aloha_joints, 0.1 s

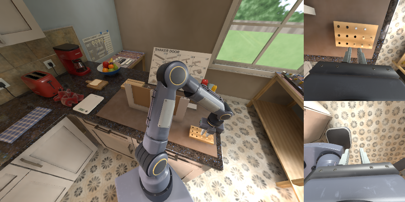R joints -46 -40 -32 127 141 -96 -160, 202 -331 1125, -1 0 -100, 0 -100 0, 32. L joints 13 26 21 108 -35 56 73, 431 212 1004, 0 -1 -100, 70 -71 0, 18. Torso joints 578. Base. Head 65 45. Camera 6 73 1594, 30 65 -70, 91 -42 0
[0.230, 0.452, 0.367, 1.881, -0.616, 0.974, 1.272, 0.17, -0.797, -0.692, -0.564, 2.212, 2.469, -1.668, -2.798, 0.29, 0.578, 0.000, 0.000, 0.000, 1.138, 0.781]

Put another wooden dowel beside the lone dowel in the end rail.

[0.225, 0.488, 0.345, 1.892, -0.646, 0.924, 1.295, 0.17, -0.798, -0.692, -0.565, 2.212, 2.469, -1.668, -2.798, 0.29, 0.578, 0.000, 0.000, 0.001, 1.136, 0.781]
